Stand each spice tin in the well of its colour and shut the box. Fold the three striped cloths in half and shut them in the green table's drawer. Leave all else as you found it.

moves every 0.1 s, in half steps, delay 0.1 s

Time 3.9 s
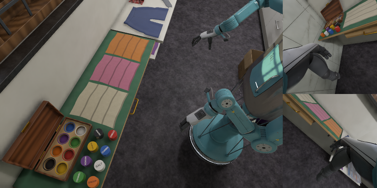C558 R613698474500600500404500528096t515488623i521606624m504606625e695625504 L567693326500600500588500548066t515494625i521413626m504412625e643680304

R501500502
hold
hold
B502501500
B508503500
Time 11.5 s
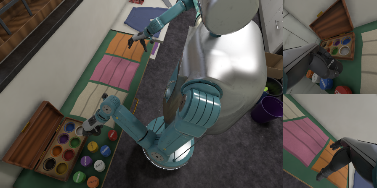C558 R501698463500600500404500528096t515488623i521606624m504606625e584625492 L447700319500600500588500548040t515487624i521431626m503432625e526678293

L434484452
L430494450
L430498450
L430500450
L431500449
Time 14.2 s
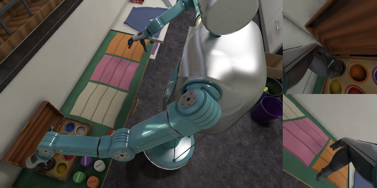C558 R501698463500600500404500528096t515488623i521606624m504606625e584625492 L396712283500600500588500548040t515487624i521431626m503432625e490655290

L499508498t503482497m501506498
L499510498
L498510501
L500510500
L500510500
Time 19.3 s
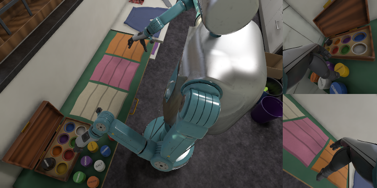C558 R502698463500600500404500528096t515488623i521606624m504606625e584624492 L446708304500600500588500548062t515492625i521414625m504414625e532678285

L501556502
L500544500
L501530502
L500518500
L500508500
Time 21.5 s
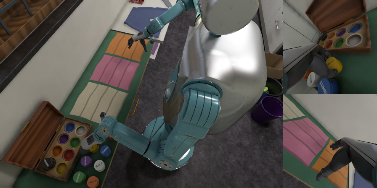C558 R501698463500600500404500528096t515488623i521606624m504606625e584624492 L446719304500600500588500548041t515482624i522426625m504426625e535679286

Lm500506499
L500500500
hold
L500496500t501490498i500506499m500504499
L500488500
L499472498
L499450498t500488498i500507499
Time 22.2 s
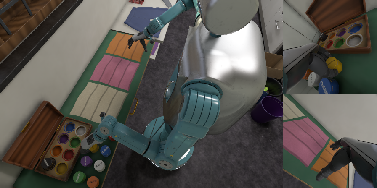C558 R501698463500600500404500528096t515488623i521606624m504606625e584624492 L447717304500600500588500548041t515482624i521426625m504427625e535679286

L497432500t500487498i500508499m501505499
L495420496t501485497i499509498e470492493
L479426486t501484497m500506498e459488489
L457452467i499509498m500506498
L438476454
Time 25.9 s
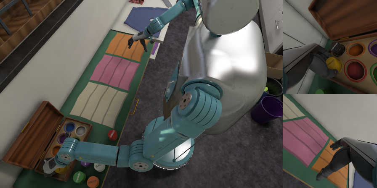C558 R502698463500600500404500528096t515488623i521606624m504606625e584624492 L412717279500600500588500548040t515482624i521426625m504427625e507668283

hold
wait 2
Lt500492499i500505499m500503499
Lt501500500i500500501m500501500
Lt500501500i500499500m500499500
Lt500501500i500499500m500498500
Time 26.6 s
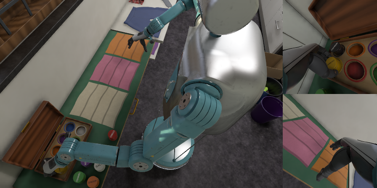C558 R501698463500600500404500528096t515488623i521606624m504606625e584624492 L412717279500600500588500548043t515484624i521425626m504426625e507668283

Lt500501500i500498500m500497500
Lt500502500i500497500m500497500
Lt500508500i500492500m500491500
Li500492500m500491500
Lt500505500
hold
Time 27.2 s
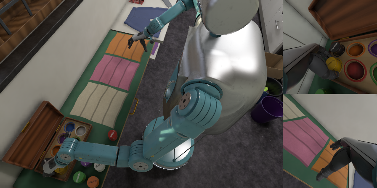C558 R501698463500600500404500528096t515488623i521606624m504606625e584624492 L412717279500600500588500548060t515491624i521416625m504416625e507668283

Li500499500
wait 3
L500498500
hold
L499496498
L499494498
L498490501
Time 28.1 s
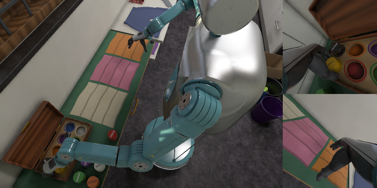C558 R501698463500600500404500528096t515488623i521606624m504606625e584624492 L412716279500600500588500548062t515492624i521415625m504415625e507667283

L500484500
L500468500
L502448499
L517442492
L544452482
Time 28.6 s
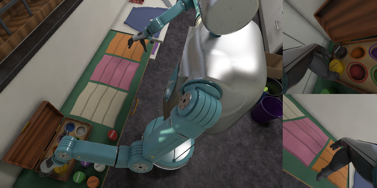C558 R501698463500600500404500528096t515488623i521606624m504606625e584624492 L412709279500600500588500548062t515492624i521415625m504415625e506667282

L568472474
L579488468
L579508468
L573528470
L553544477
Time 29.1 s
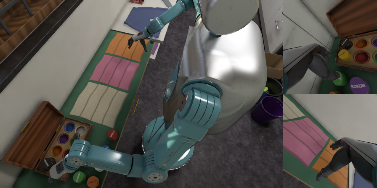C558 R501698463500600500404500528096t515488623i521606624m504606625e584624492 L431703271499600500588500548062t515492624i521415625m504415625e525672272

L526556491
L506558498
L500550500
L500536500
L500524500
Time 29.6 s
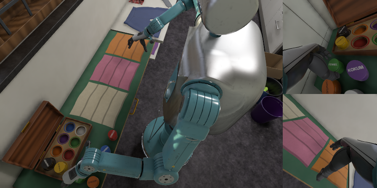C558 R501698463500600500404500528096t515488623i521606624m504606625e584624492 L436717269500600500588500548062t515492624i521415625m504415625e530674273

L500514500
L500504500
hold
hold
Lt500494500i500505500m500505500
hold
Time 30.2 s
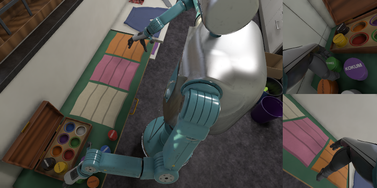C558 R501698463500600500404500528096t515488623i521606624m504606625e584624492 L436719269500600500588500548062t515492624i521415625m504415625e530674274

Li500505500m500505500
Lt500496500i500505500m500505500
Lt500496500i500505500m500505500
Lt500496500i500505500m500505500
Lt500496500i500505500m500505500
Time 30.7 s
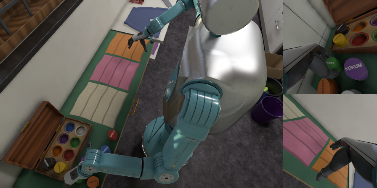C558 R501698463500600500404500528096t515488623i521606624m504606625e584624492 L436719269500600500588500548046t515484624i521423625m504423625e530674274

Lt500501500i500500499m500505500
Lt500499500i500501500m501500500
Lt501492499i500504499m500500499
Lt501486498i500509499m500502499
Lt501483497i500510498m500505499
Li499510498
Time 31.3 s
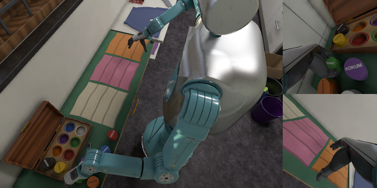C558 R501698463500600500404500528096t515488623i521606624m504606625e584624492 L436719269500600500588500548042t515483624i521425625m504426625e530674274

Li499512498m500506499
hold
hold
L500490500
L500478500
L500458500
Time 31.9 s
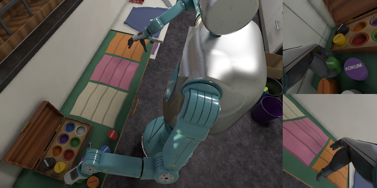C558 R501698463500600500404500528096t515488623i521606624m504606625e584624492 L436718269500600500588500548041t515482624i521426625m504427625e530674273

L500440500
L498424504
L494418515e475488487
L484440542e465492507
L476468568e457500530
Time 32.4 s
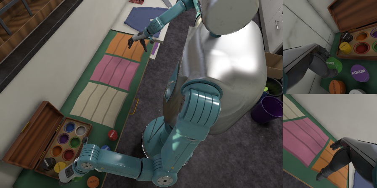C558 R501698463500600500404500528096t515488623i521606624m504606625e584624492 L435700271499600500588501548041t515482624i521426625m504427625e525672272

L470486583
L469496589
L469498589
L470498586
L470500586
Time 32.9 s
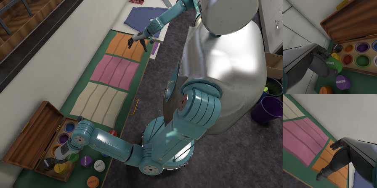C558 R501698463500600500404500528096t515488623i521606624m504606625e584625492 L427697294500600500588500548041t515482624i521426625m504427625e514672285

L472506582
L477528563
L487550540
L494554519
L499546506
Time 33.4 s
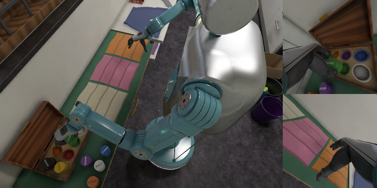C558 R501698463500600500404500528096t515488623i521606624m504606625e584625492 L422704310500600500588500548040t515482624i521426625m504427625e510672295

L500532500
L500520500
L500510500
hold
hold
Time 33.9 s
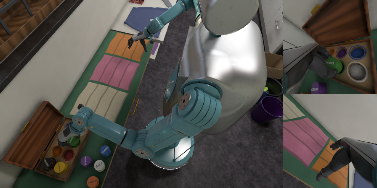C558 R501698463500600500404500528096t515488623i521606624m504606625e584624492 L422711310500600500588500548040t515482624i521426625m504427625e511673296

hold
L500502497
L500506497
L500510500
L500510500
L500510500
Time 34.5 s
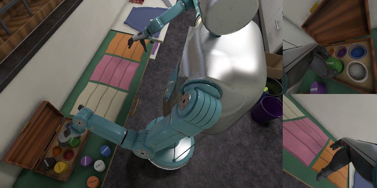C558 R501698463500600500404500528096t515488623i521606624m504606625e584624492 L422712310500600500588500548041t515482624i521426625m504427625e511673296

L500510500
L500510500
L500512500
L500512500
L500510500
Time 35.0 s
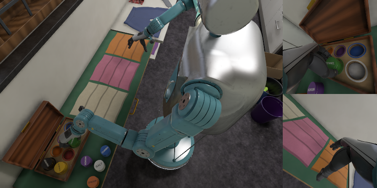C558 R501698463500600500404500528096t515488623i521606624m504606625e584624492 L421715310500600500588500548041t515482624i521426625m504427625e512673296

L500510500
L500510500
L500508500
L500500500
hold
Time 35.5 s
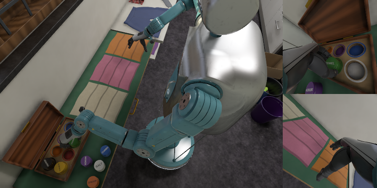C558 R502698463500600500404500528096t515488623i521606624m504606625e584624492 L421717310500600500588500548041t515482624i521426625m504427625e512673296

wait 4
Lt501488498i500507499m501503499
Lt500497500i500502500m500501500
Lt500501500i500499500m500499500
Lt500501500i500499500m500499500
Lt500502500i500498500m500498500
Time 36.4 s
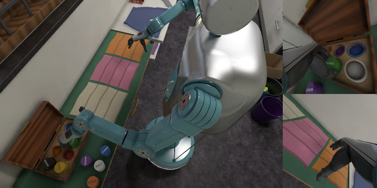C558 R501698463500600500404500528096t515488623i521606624m504606625e584624492 L421717310500600500588500548045t515485624i521424625m504425625e512673296

Lt500502500i500498500m500497500
Lt500506500i500493500m500493500
Lt500507500i500491500m500490500
hold
hold
Lt501501500
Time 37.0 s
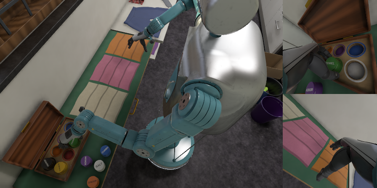C558 R501698463500600500404500528096t515488623i521606624m504606625e584624492 L421717310500600500588500548062t514492624i521415625m504415625e512673296

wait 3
L500498500
hold
L499498498
L499496498
L500492500
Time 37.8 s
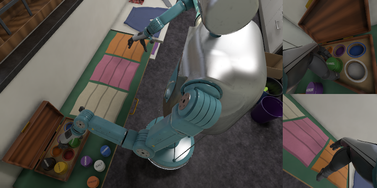C558 R501698463500600500404500528096t515488623i521606624m504606625e584624492 L421716310500600500588500548062t515492624i521415625m504414625e512673296

L500486500
L500478500
L500460500
L504446495
L519446478
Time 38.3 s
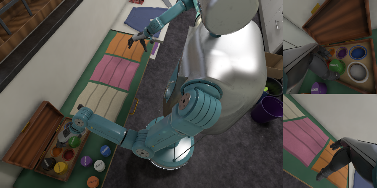C558 R501698463500600500404500528096t515488623i521606624m504606625e584624492 L422708310500600500588500548062t515492624i521415625m504414625e511673295

L535458461
L547478447
L553494437
L554500436
L553506437
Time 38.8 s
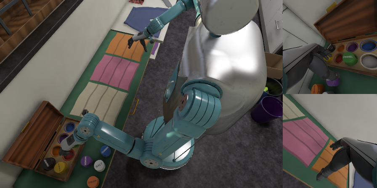C558 R501698463500600500404500528096t515488623i521606624m504606625e584624492 L432702297500600500588500548062t515492624i521415625m504414625e519675287

L545524446
L536542458
L520554477e534502485
L507558492e519502496
L500550500
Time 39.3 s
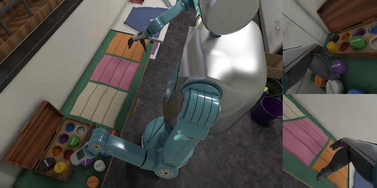C558 R501698463500600500404500528096t515488623i521606624m504606625e584624492 L441711286500600500588500548062t515492624i521415625m504414625e532676278

L498538501
L500524500
L501514502
L501508502
hold
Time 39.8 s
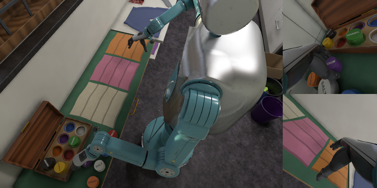C558 R501698463500600500404500528096t515488623i521606624m504606625e584624492 L441719286500600500588500548062t515492624i521415625m504414625e534677279

L500500500
hold
Lt500496500i500503500m500503500
Lt500494500i500505500m500505500
Lm500505500
Lt500495500i500505500m500505500
Lt500496500i500505500m500505500
Lt500496500i500505500m500505500
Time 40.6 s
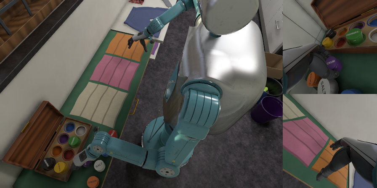C558 R501698463500600500404500528096t515488623i521606624m504606625e584624492 L441719286500600500588500548050t515486624i521421625m504421625e534677279

Lt500496500i500505500m500505500
Lt500496500i500502500m500505500
Lt500501500i499500500m500505500
Lt500497500i500503500m500501500
Lt500491499i500507499m500502499
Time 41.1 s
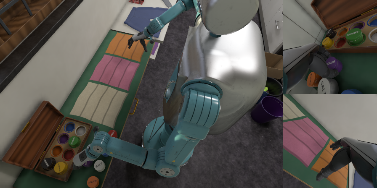C558 R501698463500600500404500528096t515488623i521606624m504606625e584624492 L441719286500600500588500548044t515484625i521424626m504427626e534677279

Lt501484497i500510498m501503498
Lt501483497i499510498m501505498
Lt501483497i499511498m500506499
Lm500506499
hold
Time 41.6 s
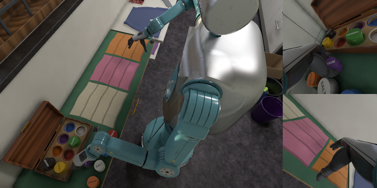C558 R501698463500600500404500528096t515488623i521606624m504606625e584624492 L441719286500600500588500548041t515482624i521426625m504427625e534677279

hold
L500492500
L500480500
L500460500
L498442501
L497430500
